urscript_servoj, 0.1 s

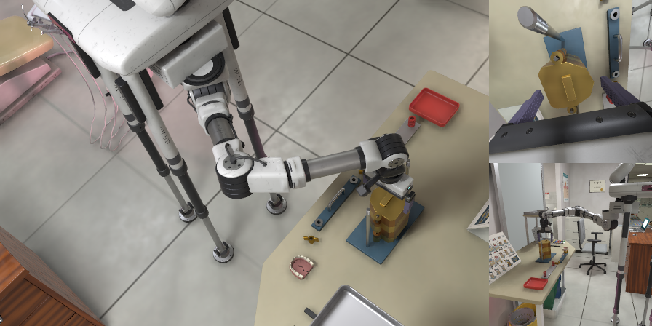R joints 31 103 -92 91 -77 88 -38, 774 139 974, 0 -1 -100, -99 -12 0, 110. Torso joints 643. Base. Camera 1197 -423 2298, -50 23 -84, 65 74 -18
servoj([0.5419, 1.8033, -1.6117, 1.5818, -1.3429, 1.5322, -0.6597])
rq_move(0)
set_torso([0.643])
set_base([0.000, 0.000, 0.0000])

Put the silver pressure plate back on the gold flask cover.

servoj([0.5728, 1.8454, -1.5655, 1.6822, -1.3012, 1.5500, -0.5833])
rq_move(93)
